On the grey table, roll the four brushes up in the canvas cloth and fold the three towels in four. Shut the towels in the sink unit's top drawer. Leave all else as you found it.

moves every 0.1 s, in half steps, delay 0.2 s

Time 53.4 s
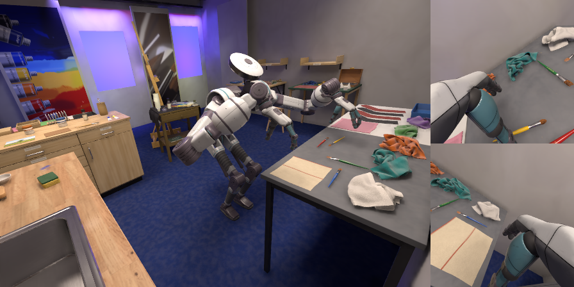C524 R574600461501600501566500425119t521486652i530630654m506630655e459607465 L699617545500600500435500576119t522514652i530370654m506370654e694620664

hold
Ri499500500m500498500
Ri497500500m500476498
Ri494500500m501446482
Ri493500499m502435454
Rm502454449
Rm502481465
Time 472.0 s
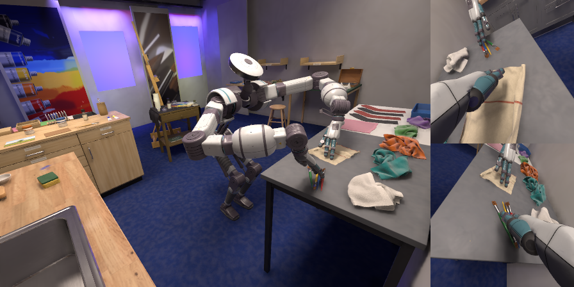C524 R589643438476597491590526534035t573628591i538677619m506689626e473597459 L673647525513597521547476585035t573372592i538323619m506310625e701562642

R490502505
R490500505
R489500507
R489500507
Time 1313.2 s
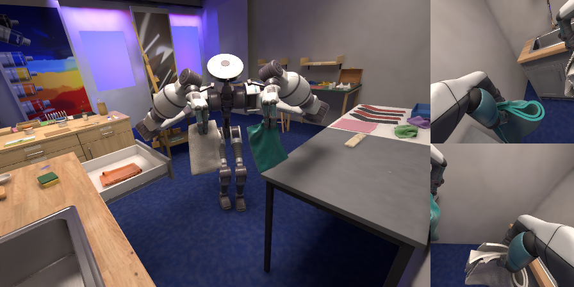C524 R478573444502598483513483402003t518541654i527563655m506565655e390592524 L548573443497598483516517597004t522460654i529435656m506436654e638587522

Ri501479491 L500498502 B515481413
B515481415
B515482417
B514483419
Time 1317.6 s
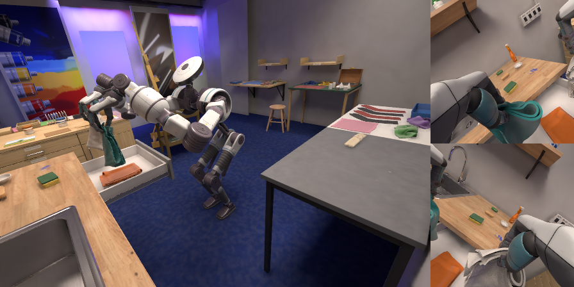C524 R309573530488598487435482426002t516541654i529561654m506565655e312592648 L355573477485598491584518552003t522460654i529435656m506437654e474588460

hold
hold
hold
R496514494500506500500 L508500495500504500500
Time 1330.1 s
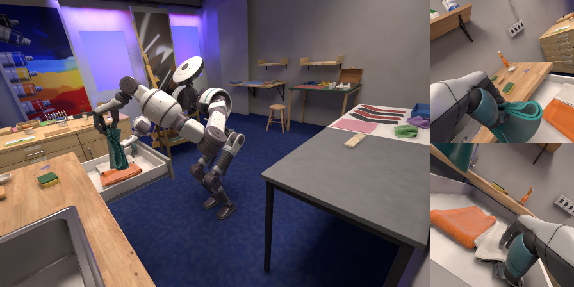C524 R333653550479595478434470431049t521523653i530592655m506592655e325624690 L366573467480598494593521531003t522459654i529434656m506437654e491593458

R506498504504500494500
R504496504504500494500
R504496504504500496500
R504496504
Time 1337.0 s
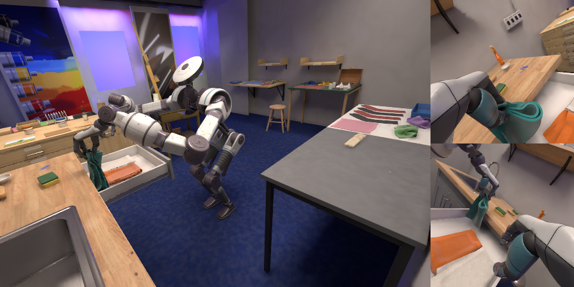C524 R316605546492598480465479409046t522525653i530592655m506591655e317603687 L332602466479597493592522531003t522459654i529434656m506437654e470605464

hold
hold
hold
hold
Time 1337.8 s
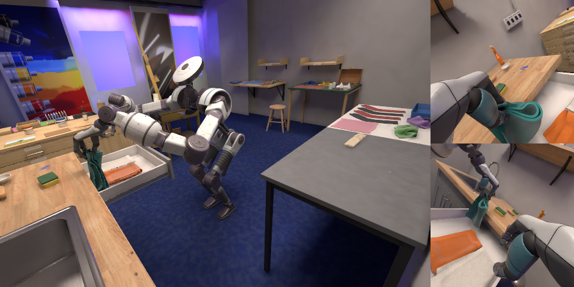C524 R316605546492598480465479409046t522525653i530592655m506591655e317603687 L332602466479597493592522531003t522459654i529434656m506437654e470605464

hold
hold
hold
hold
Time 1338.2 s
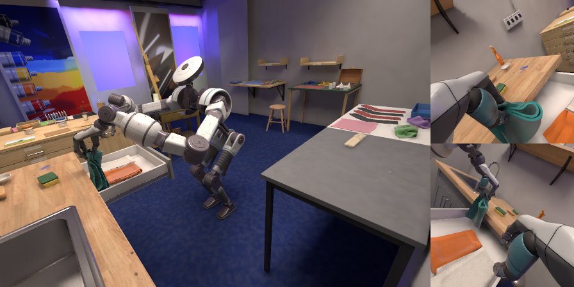C524 R316605546492598480465479409046t522525653i530592655m506591655e317603687 L332602466479597493592522531003t522459654i529434656m506437654e470605464

hold
hold
hold
L498502500500510500500
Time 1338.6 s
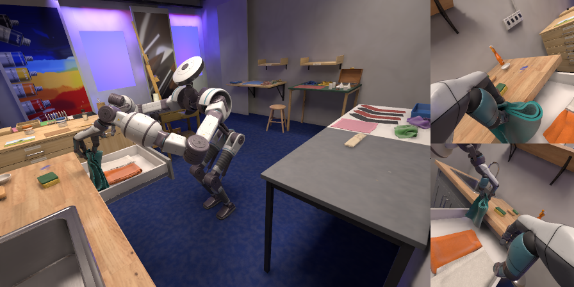C524 R316605546492598480465479409046t522525653i530592655m506591655e317603687 L332602466479597493592522531003t522459654i529434656m506437654e470605464

L496504498500518500500
L496506496500522500500
L496508496500524502500
L496508496500524502500
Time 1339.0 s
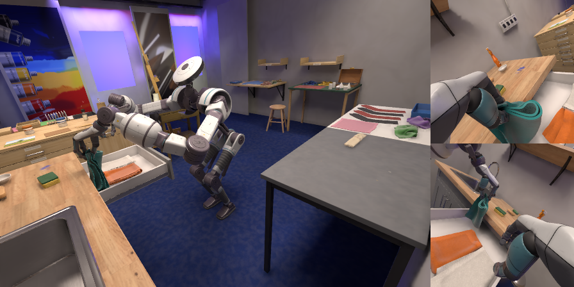C524 R316605546492598480465479409046t522525653i530592655m506591655e317603687 L332603466479598494595522524003t523459654i529434656m506437654e470606464

L496508496500522500500
L502516500
L510526505
L518532507
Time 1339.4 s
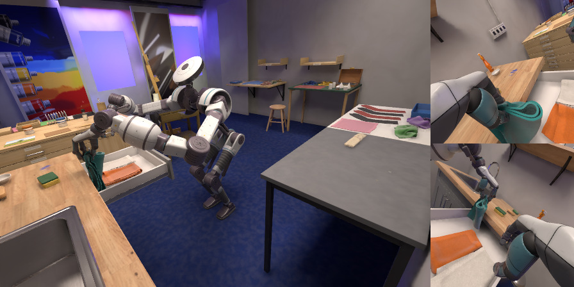C524 R316605546492598480465479409046t522525653i530592655m506591655e317603687 L331605465478597498597522508003t523459654i529434656m506437654e471607464

L519530511
L523528516500496502500e532514496
L529530520500488502500
L532532522500484504500
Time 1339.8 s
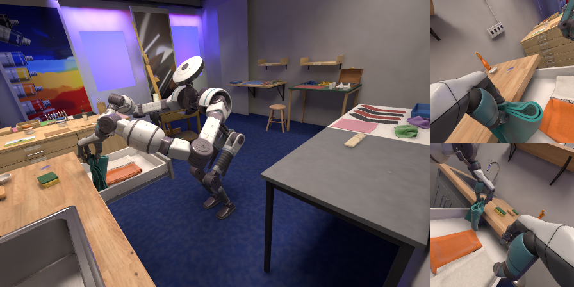C524 R316605546492598480465479409046t522525653i530592655m506591655e317603687 L335612467477597498597523509003t523459654i529434656m506437654e476611464

L534532527500484504500
L536532527500486502500
L536534527498486502500
L538534527498484502500
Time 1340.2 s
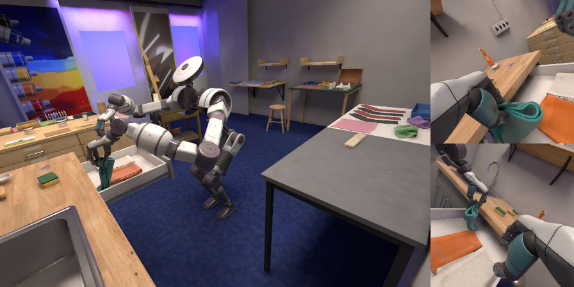C524 R316605546492598480465479409046t522525653i530592655m506591655e317603687 L341617472475597495595526519003t522459654i529434656m506437654e483615464

L538536529500484504500
L538534529500484504500
L536536529500486502500e534520504
L536536527498486502500
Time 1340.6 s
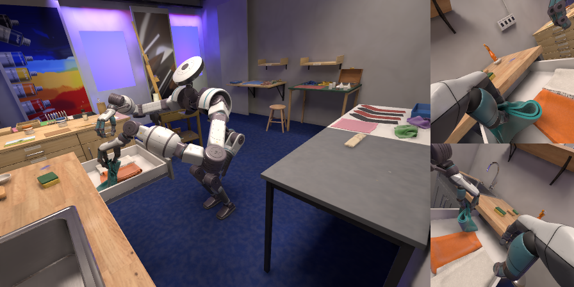C524 R316605546492598480465479409046t522525653i530592655m506591655e317603687 L350625478473596490591529530003t522459654i529434656m506436654e493622465

L534534525498486502500
L521522516500490502500m501510495
Lt503465487
hold
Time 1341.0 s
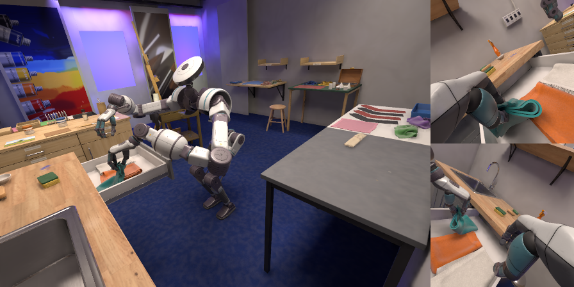C524 R316605546492598480465479409046t522525653i530592655m506591655e317603687 L356631483472595487587531538003t522459654i529434656m506436654e498625466

hold
hold
L513514511500494500500
L527530520498486502500
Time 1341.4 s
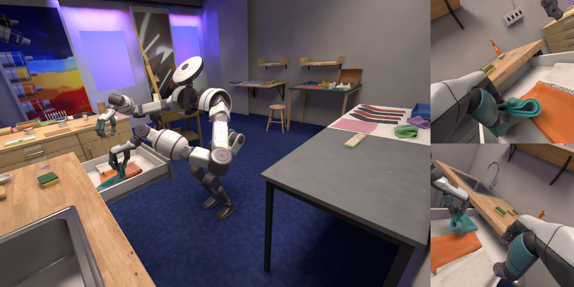C524 R316605546492598480465479409046t522525653i530592655m506591655e317603687 L356632483472595487587530539003t522459654i529434656m506436655e499626466

L534538527498484504500
L532536524498484504500
L530536522500484504500
L529536520500486502500i499525489e517522511
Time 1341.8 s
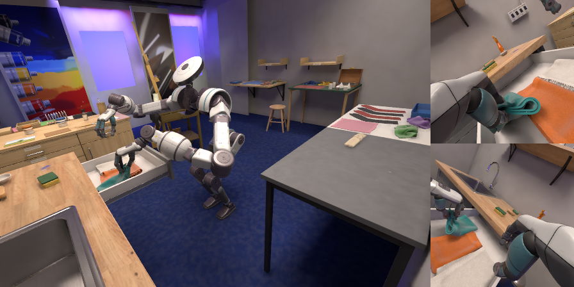C524 R316605546492598480465479409046t522525653i530592655m506591655e317603687 L362638486472595484583533546004t522459654i529434656m506436655e501630468

L529536520498490500500e522516508
L527534518498496500500e524512508
L525532518e525512508
L523530514e526510506
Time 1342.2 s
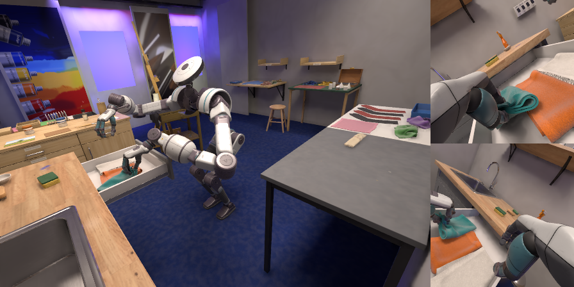C524 R316605546492598480465479409046t522525653i530592655m506591655e317603687 L368646491472594481578534552004t522459654i530435656m506436655e507636471

L521526514e524508506
L517522511
L510512507
hold
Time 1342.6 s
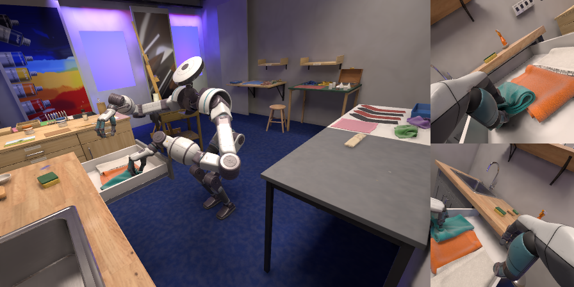C524 R316605546492598480465479409046t522525653i530592655m506591655e317603687 L373651494471594481578535552004t522459654i530435656m506436655e512637472

hold
hold
L504502504502500498500t503469489i498520492m500507496
L507502511502498496500t501488495i499502498m500493499
L509500511502498496500t500509499i502481500m500483500
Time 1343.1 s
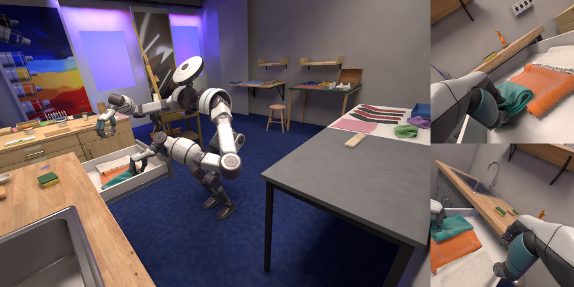C524 R316605546492598480465479409046t522525653i530592655m506591655e317603687 L373652494472594481578534552004t521459654i528434656m506436655e512638472

L507500509504498494500t501517499i503476500m500478500
L508500507t501519500i502478499m500480500
L506500506504500494500t500512500i500487498m500487500
L506500504502500494500t500503500i500496499m500495500
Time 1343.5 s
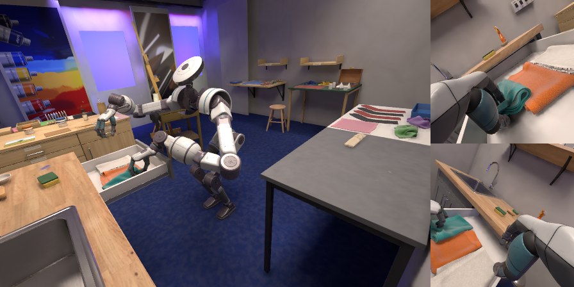C524 R316605546492598480465479409046t522525653i530592655m506591655e317603687 L375652496475595483578530554035t521471653i530414656m506416654e512638472

L506498504502498494500
L506498504504498496500i500501500
L504496504504498496500t500499500i500501500
L504498504502500494500
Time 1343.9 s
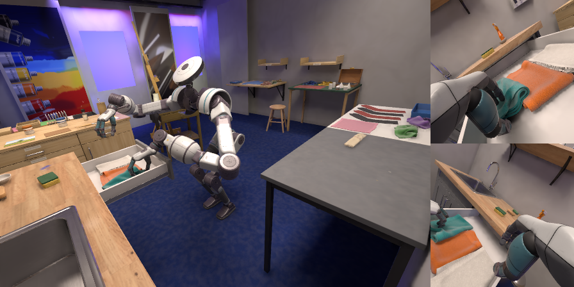C524 R316605546492598480465479409046t522525653i530592655m506591655e317603687 L377652498479597485579526556049t522477653i530407654m506408654e510637472

L504498504502500494500
L506498504
L506498506
L506500506
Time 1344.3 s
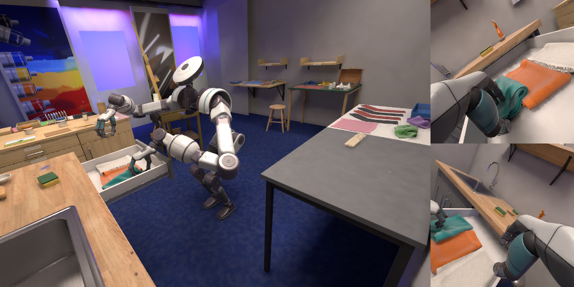C524 R316605546492598480465479409046t522525653i530592655m506591655e317603687 L377652498482597487580523556048t522476653i530408654m506408654e509637472

L506500504
L504500504
L502498504
hold
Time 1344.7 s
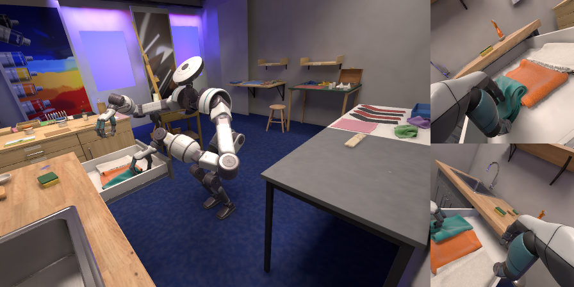C524 R316605546492598480465479409046t522525653i530592655m506591655e317603687 L379652500482597487580523556048t522476653i530408654m506408654e510637472

hold
hold
L502488500
L502478500e495486492
L502470502
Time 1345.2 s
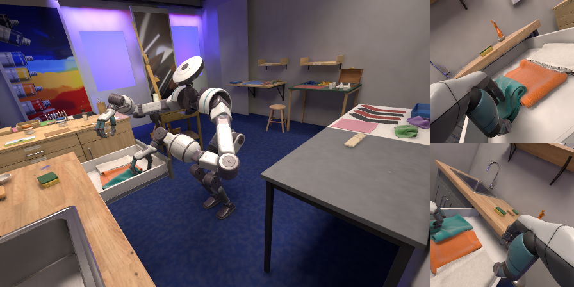C524 R316605546492598480465479409046t522525653i530592655m506591655e317603687 L379651500482597487580522556048t522476653i530408654m506408654e509637472

L502472502
L502470502
L502470500
L500460494
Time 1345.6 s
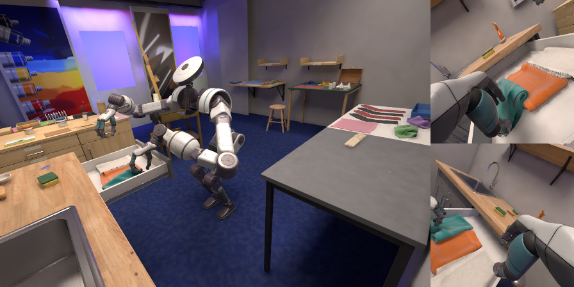C524 R316605546492598480465479409046t522525653i530592655m506591655e317603687 L379645500482597487580523556048t522476653i530408654m506408654e508635470

L497450488
L495444486e483470487
L495444486e483470487
L497442484e483470487
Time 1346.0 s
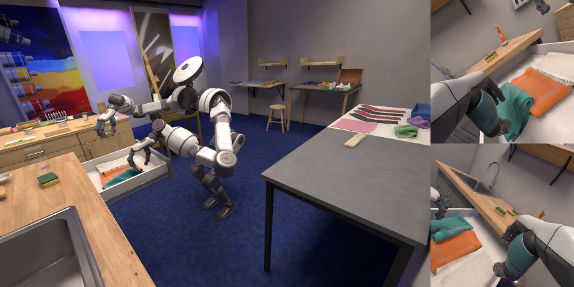C524 R316605546492598480465479409046t522525653i530592655m506591655e317603687 L379636499482597487580523556048t522476653i530408654m506408654e505632469

L497444484e483472487
L499448480500502500500
L502450474500506502500
L504452472500508502500
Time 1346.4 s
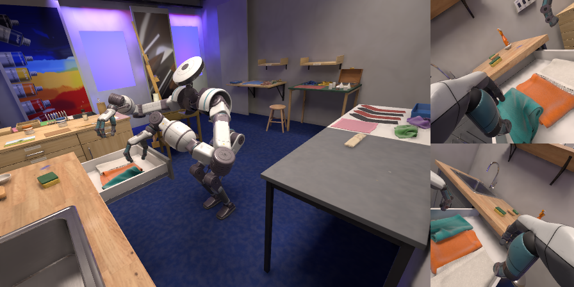C524 R316605546492598480464479409046t522525653i530592655m506591655e317603687 L378623495482597487580522556048t522476653i530408654m506408654e502624465

L504452470498508502500
L504452470498508502500
L504456474500508502500
L503472484
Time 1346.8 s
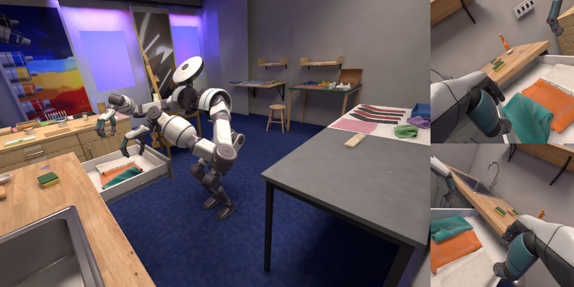C524 R316605546492598480465479409046t522525653i530592655m506591655e317603687 L379615490480597487582524552048t522476653i530408654m506408654e504620464

L501490492
hold
hold
B499500500
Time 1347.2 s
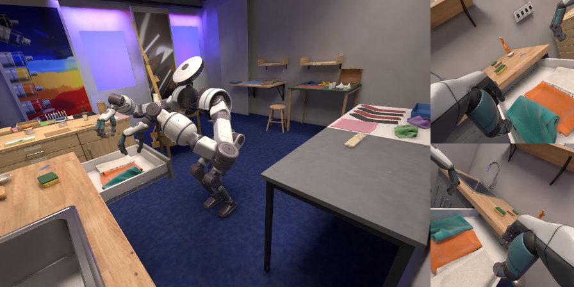C524 R316605546492598480465479409046t522525653i530592655m506591655e317603687 L379610487479597488584524549048t522476653i530408654m506408654e506617463

B491500500
B477500500
B461500501
B448500501
B443500501
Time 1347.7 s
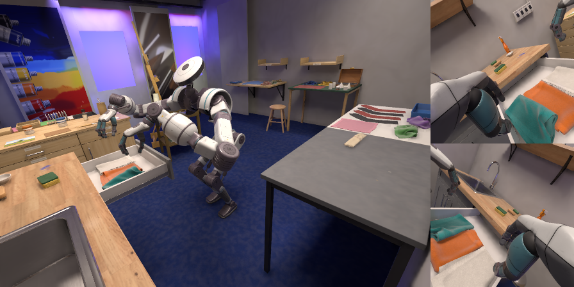C524 R318606548493598481464479409046t522525653i530592655m506591655e320603689 L381611488480597488584523549048t522476653i530408654m506408654e508617465

B444500500
B453500500
B466500500
B483500500
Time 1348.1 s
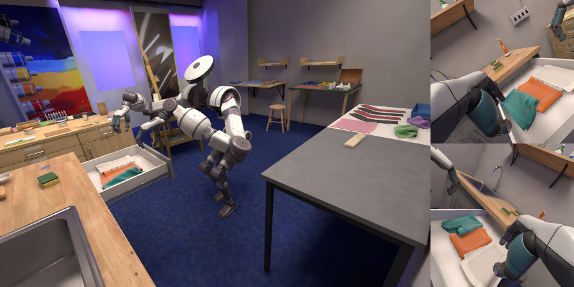C524 R338604566492598480465478409046t522525653i530592655m506591655e340603707 L402609506479597488583525549048t522476653i530408654m506408654e529617484

hold
hold
hold
hold
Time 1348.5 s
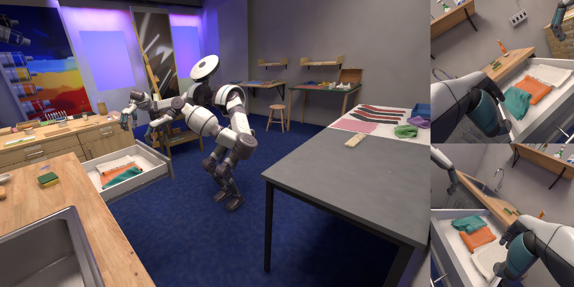C524 R343604570492598480465478409046t522525653i530592655m506591655e344603710 L406609510479597488583525549048t522476653i530408654m506408654e532617486

hold
hold
hold
R498502498
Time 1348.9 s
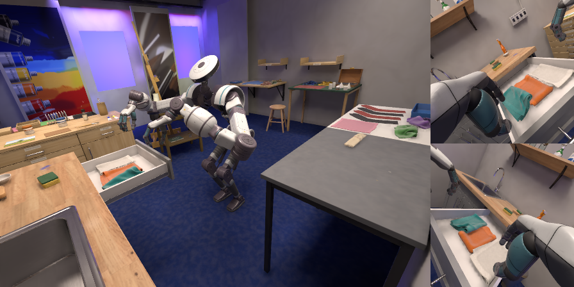C524 R343604569492598480465479409046t522525653i530592655m506591655e343603710 L406610510479597488583524549048t522476653i530408654m506408654e532617486

hold
hold
R502508500490506505500t500502500i500498500m500497500
R504516500477512512500t500505500i500494500m500494500
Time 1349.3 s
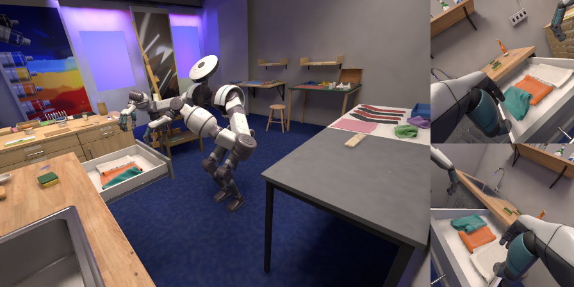C524 R343605569492598480465479409046t522525653i530592655m506591655e343603710 L406610510479597488583524550048t522476653i530408654m506408654e532617486

R506520504473514516500t500508500i500491500m500491500
R506518504473514516500t500510500i500490500m500490500
R506518500471516516500t500510500i500489500m500489500
R506520498471516516500t500510500m500495500
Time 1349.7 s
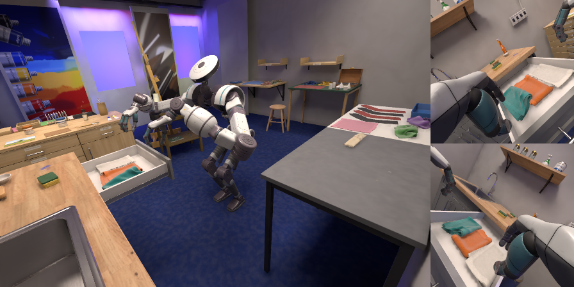C524 R343607569484594469461465415036t522529653i530586655m506585655e346606716 L406610510479597488583524549048t522476653i530408654m506408654e532617486

R506522500473514516500t500507500i500495500m500495500
R504522500473514516500t500503500i500496500m500496500e523544520
R504520500473516516500i500498499m500498499e523550514
R506520500473514516500t500508498i500493498m500497499
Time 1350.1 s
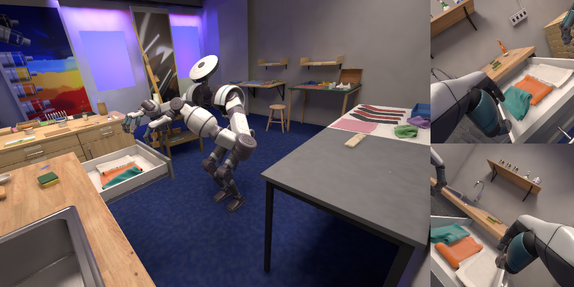C524 R343611568468582452457442430012t522542653i530575655m506575655e352616723 L406610510479597488583524550048t522476653i530408654m506408654e532617486

R517522509473512516500t500499500i501500500m500499500
R527522520475512518500t500504499i500497500m500498500
R534520525476512520500t501509497i500495498m500496498
R534520525478510520500t500499501i500502501m500501501e541558519
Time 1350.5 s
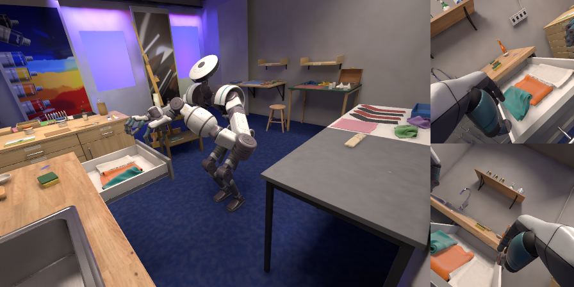C524 R345614569454567441459426448006t522545652i530571654m506572654e358628727 L406610510479597488583524550048t522476653i530408654m506408654e532617486

R532520524478510520500t499495502m500502501e543558519
R532520524476510520500e547562517
R532520524476510520500i500501500e553566514
R532520524478510520500e553562514
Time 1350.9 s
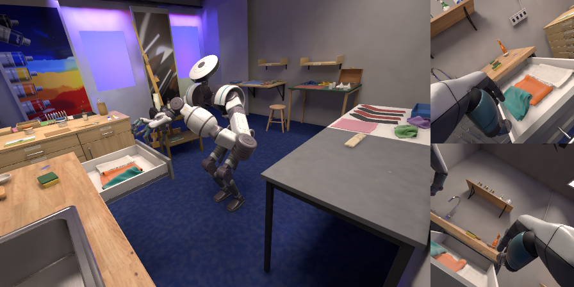C524 R351617574441549436467413463007t521545653i530572655m506572655e367640731 L406610510479597488583524550048t522476653i530408654m506408654e532617486

R534522529481510519500e551552516
R538526531483508517500e549540522
R540526531485506515500
R540524531487504515500
